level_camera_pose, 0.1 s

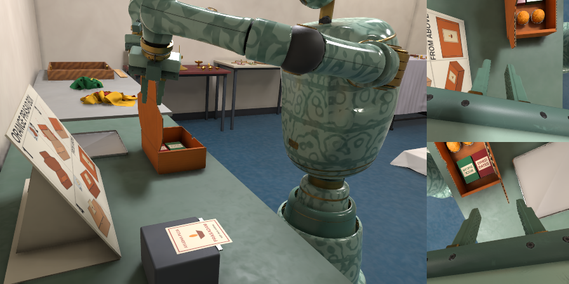R -234 165 1136, 5 98 -20, -96 0 -27, 58. L -142 177 790, -15 92 36, 99 12 12, 24. Base. Camera 428, 2 34 94, 100 -4 0
R442541534505598480404500473058 L464544447485592536599512512024 B500500500

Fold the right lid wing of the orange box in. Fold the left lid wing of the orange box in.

R440545533505598483405500468031 L468551450484590540597507522024
